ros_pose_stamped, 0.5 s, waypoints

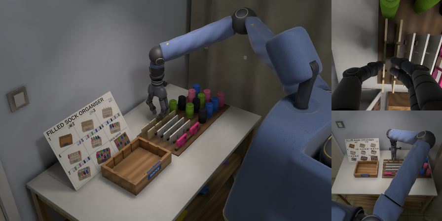R 881 -138 880, 0 0 -100, -98 -22 0, 16, tips 0 -20 176, 15 18 178, -15 18 178. Base. Camera -331 873 1960, 62 -55 -56, -66 -75 0
pose: {position: {x: 0.8810, y: -0.1379, z: 0.8801}, orientation: {x: -0.782, y: 0.624, z: 0.002, w: 0.001}}
gripper: {position: 0.0158}
thumb: {thumb_x: 0.0000, thumb_y: -0.0200, thumb_z: 0.1765}
index: {index_x: 0.0152, index_y: 0.0183, index_z: 0.1776}
middle: {middle_x: -0.0152, middle_y: 0.0183, middle_z: 0.1776}
base: {forward: 0.0000, left: 0.0000, turn_left: 0.000}

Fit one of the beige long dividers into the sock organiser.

pose: {position: {x: 0.8898, y: -0.1323, z: 0.8461}, orientation: {x: -0.782, y: 0.624, z: 0.002, w: 0.000}}
gripper: {position: 0.0070}
thumb: {thumb_x: 0.0000, thumb_y: -0.0155, thumb_z: 0.1764}
index: {index_x: 0.0152, index_y: 0.0148, index_z: 0.1776}
middle: {middle_x: -0.0152, middle_y: 0.0148, middle_z: 0.1776}
